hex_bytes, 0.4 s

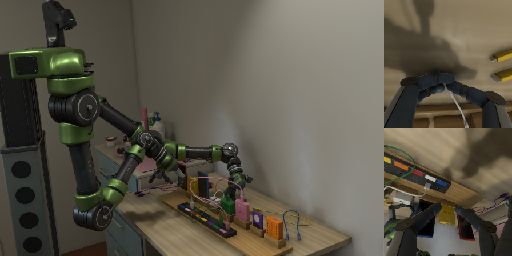R -104 604 1611, 19 90 39, -92 2 39, 66, tips 0 -21 145, 12 104 128, -12 21 147. L 150 745 1662, -9 98 -15, 49 -8 -87, 0, tips 0 6 126, 12 2 126, -12 -12 131. Base. Camera 748, -1 23 97, 100 5 0

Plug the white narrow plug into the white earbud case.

8008008008008008007928008008008008008008008008007D2812740800800800FFF80086C85C8007C98308007C282D800800800
